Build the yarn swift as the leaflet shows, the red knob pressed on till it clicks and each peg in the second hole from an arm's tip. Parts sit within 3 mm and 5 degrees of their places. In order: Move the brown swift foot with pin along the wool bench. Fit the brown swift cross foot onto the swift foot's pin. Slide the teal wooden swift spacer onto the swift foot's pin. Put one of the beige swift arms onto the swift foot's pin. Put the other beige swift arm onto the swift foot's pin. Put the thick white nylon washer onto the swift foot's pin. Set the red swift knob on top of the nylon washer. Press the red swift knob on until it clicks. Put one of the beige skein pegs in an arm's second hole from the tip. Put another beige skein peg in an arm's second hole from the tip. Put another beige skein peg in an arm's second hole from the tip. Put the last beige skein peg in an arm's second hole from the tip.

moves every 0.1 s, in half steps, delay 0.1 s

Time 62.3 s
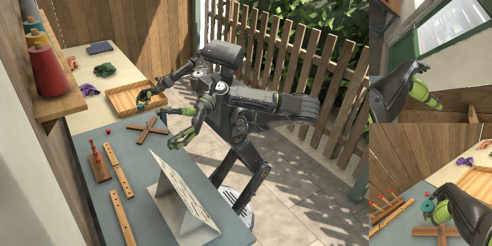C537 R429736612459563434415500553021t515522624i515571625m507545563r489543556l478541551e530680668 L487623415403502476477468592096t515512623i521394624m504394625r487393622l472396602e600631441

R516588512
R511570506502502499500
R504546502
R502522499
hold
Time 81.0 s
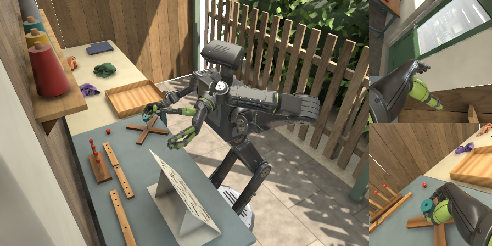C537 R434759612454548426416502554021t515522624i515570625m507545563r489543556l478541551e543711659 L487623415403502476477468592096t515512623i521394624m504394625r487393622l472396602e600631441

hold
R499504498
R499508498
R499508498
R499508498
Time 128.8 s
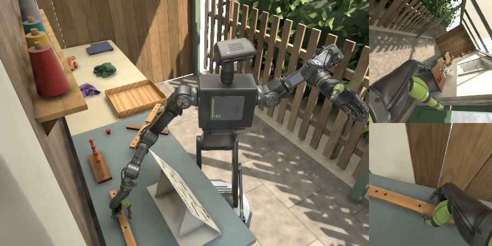C537 R425777436523585453410500456032t515514624i515579625m506543574r490540566l478539560e447745546 L633623436473502404409468525096t515512623i521394624m504394625r487393622l472396602e666631547

R501526503
R501508503
hold
hold
R500502500t500506500i500495500
hold
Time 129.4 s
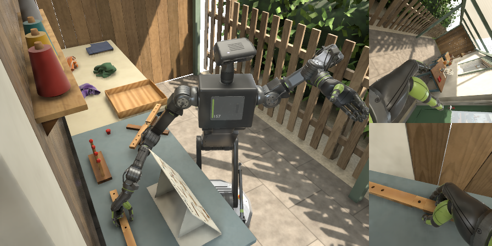C537 R426781436523585452410500456032t515514624i515579625m506543574r490540566l478539560e449747546 L633623436473502404409468525096t515512623i521394624m504394625r487393622l472396602e666631547

Ri500495500
Rt500504500i500495500
Rt500503500i500495500
Rt500503500i500498500
Rt500503500i500501500
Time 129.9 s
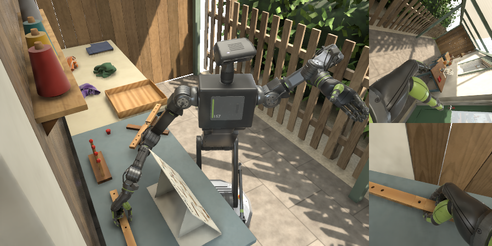C537 R426781436523585452410500456021t515522624i515572626m506543574r490540566l478539560e449747546 L633623436473502404409468525096t515512623i521394624m504394625r487393622l472396602e666631547

Rt500504500
Rt500499500i500499500
Rt501515496i502482496m500500499r500500499l501500498
Rt503531489i505466488m500500497r500500497
Rt505543480i507457479l501500497
Rm500500497r500500497
Rm500500497r500500497l501501497
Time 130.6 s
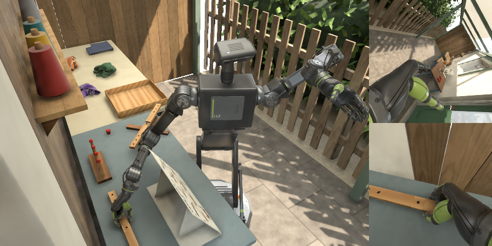C537 R426781436523585453410500456016t515525624i522569626m506543572r490540564l479539558e449747546 L633623436473502404409468525096t515512623i521394624m504394625r487393622l472396602e666631547

Rt508541481m500500497r500500497
Rm500500497r500500497l500500498
Rm500500497r500501497l500500498
hold
Rt509540481m500500497r500501498l500501498
hold
Rt510540481m500501498r500501498l500501498
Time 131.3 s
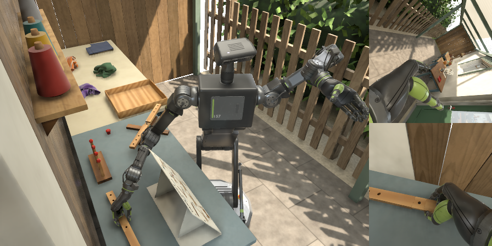C537 R426781436523585453410500456015t513527623i517570625m506543565r490541558l479540553e449746546 L633623436473502404409468525096t515512623i521394624m504394625r487393622l472396602e666631547

hold
R499502502
Rm500501499r499501499l500501499
R499502502
R499500502
R499494502
R497478501
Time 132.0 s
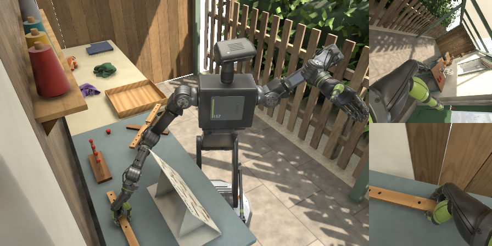C537 R426781436523585453410500456016t514527623i517570625m506545563r490542556l478542551e449746546 L633623436473502404409468525096t515512623i521394624m504394625r487393622l472396602e666631547

R495454502
R481438512498500499500
R461428527e456464523
R455420531e452456523
R466410524e459458513
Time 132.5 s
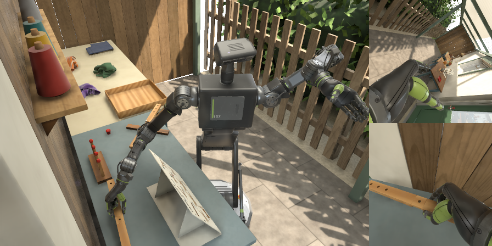C537 R420766440523585452410500456016t518526624i515570625m506545563r490542556l478542550e443742549 L633623436473502404409468525096t515512623i521394624m504394625r487393622l472396602e666631547

R494410506e468466493
R527420482e479476469
R545436469
R542456470
R529476483
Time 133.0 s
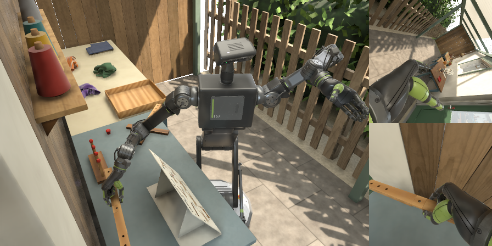C537 R423746438523585453410500456016t518526624i515570625m506545563r490542556l478542550e436734545 L633623436473502404409468525096t515512623i521394624m504394625r487393622l472396602e666631547

R513490494
hold
Rt503540481r500501500
hold
hold
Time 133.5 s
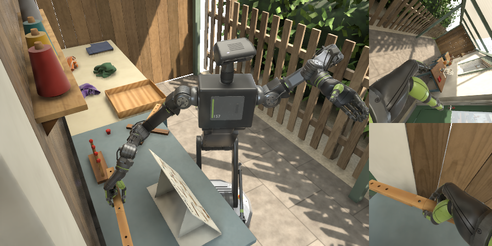C537 R426744436523585453410500456016t518526624i515570625m506545563r490543556l478542550e436734542 L633623436473502404409468525096t515512623i521394624m504394625r487393622l472396602e666631547

hold
R504500501
hold
hold
Rt502540481
hold
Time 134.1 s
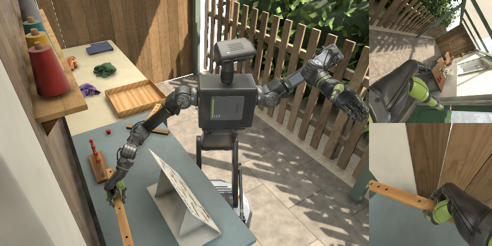C537 R426744436523585453410500456016t518526624i515570625m506545563r490543556l478542550e436734541 L633623436473502404409468525096t515512623i521394624m504394625r487393622l472396602e666631547

hold
B500503495
B500507487
B500512477
B499516468
